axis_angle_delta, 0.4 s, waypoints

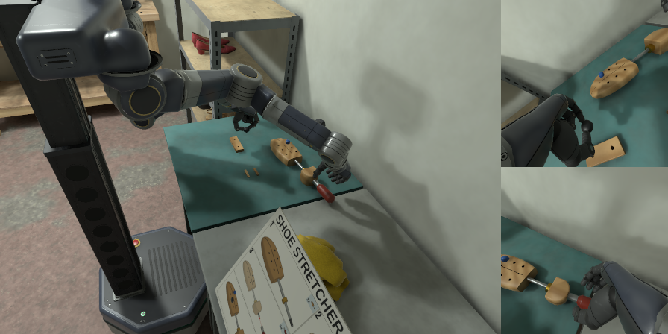R 601 -236 888, -18 39 -90, 98 10 -16, 41, tips 15 18 124, 21 74 125, 4 75 125, -13 75 121, -28 77 110. L 451 96 874, 0 0 -100, -99 -11 0, 9, tips 17 -30 107, 18 -63 108, 6 -45 63, -10 -42 56, -22 -41 51. Base. Camera 89 -847 1556, 29 70 -65, 94 -35 4

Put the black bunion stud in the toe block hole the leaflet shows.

right position: 0.0 0.0 0.0; gripper: 4.1; thumb: 0.0 -0.1 0.0; index: 0.0 0.1 0.0; middle: 0.0 0.0 0.0; ring: 0.0 0.0 0.0; little: 0.0 0.0 0.0
left position: 7.9 -8.2 -0.1; rotation: 0.52 -0.30 -0.80 0.5; gripper: 0.0; thumb: 0.0 -0.5 -0.3; index: 0.1 0.8 -0.3; middle: 0.0 0.0 0.0; ring: 0.0 0.0 0.0; little: 0.0 0.0 0.0
base: 0.0 0.0 0.0
